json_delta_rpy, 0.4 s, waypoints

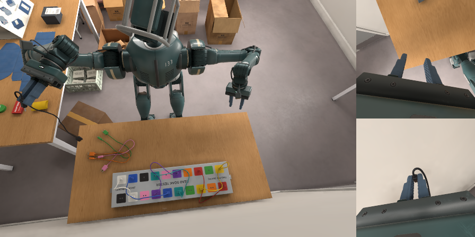R 408 -385 578, 88 -47 -10, -47 -88 -1, 11. L 315 397 256, 34 12 -93, -52 -80 -30, 42. Base. Camera 711 19 1045, -40 8 -91, 10 99 4

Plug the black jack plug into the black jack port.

{"right": {"position": {"x": 0.0, "y": -0.1, "z": -0.1}, "rotation": {"roll": 0.0, "pitch": 0.1, "yaw": 0.1}, "grip": 0.00}, "left": {"position": {"x": 0.1, "y": 0.2, "z": 0.3}}}
